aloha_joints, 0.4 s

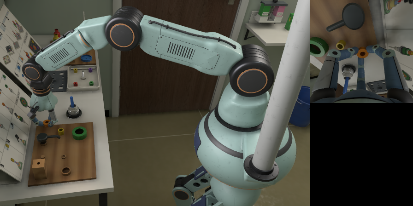R joints -3 67 55 -1 51 30, 645 36 48, 1 -1 -100, 90 -44 1, 22, tips 0 -16 145, 18 11 146, -17 9 146. Torso joints 292. Base. Camera 142 754 835, 10 -77 -63, -97 -21 10
[-0.056, 1.173, 0.953, -0.019, 0.890, 0.521, 0.16, 0.000, -0.016, 0.145, 0.018, 0.011, 0.146, -0.017, 0.009, 0.146, 0.292, 0.000, 0.000, 0.000]

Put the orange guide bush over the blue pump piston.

[0.008, 0.989, 1.130, -0.010, 0.902, 0.435, 0.05, 0.000, 0.011, 0.128, -0.018, -0.010, 0.118, 0.019, -0.009, 0.118, 0.292, 0.000, 0.000, 0.000]
